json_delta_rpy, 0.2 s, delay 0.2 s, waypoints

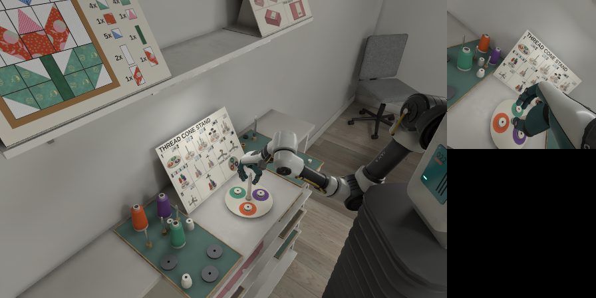R 437 -321 208, 0 0 -100, 77 -64 0, 24, tips 15 27 124, 24 66 125, 6 66 125, -10 40 66, -21 39 59. Base. Camera 578 456 941, -5 -79 -61, -100 5 1

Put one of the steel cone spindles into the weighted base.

{"arm": {"position": {"x": 0.0, "y": 0.3, "z": 0.1}, "rotation": {"roll": -0.2, "pitch": 0.2, "yaw": 0.0}, "thumb": {"thumb_x": 0.3, "thumb_y": 0.5, "thumb_z": 0.5}, "index": {"index_x": -0.1, "index_y": 0.3, "index_z": 0.2}, "middle": {"middle_x": 0.2, "middle_y": 0.4, "middle_z": 0.0}, "ring": {"ring_x": 0.0, "ring_y": 0.0, "ring_z": -0.6}, "little": {"little_x": 0.2, "little_y": -0.1, "little_z": 0.3}}, "base": {"forward": 81.9, "left": 91.3, "turn_left": -4.5}}
